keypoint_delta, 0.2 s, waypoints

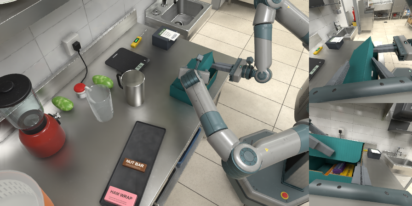R 283 869 923, -83 21 51, 52 -2 85, 2. L 189 826 838, 22 57 79, 97 0 -26, 87. Base. Camera 968, -1 79 61, 100 1 0

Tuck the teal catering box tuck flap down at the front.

R501500500496499495501499503 L492505509493501501502499498 B500500500
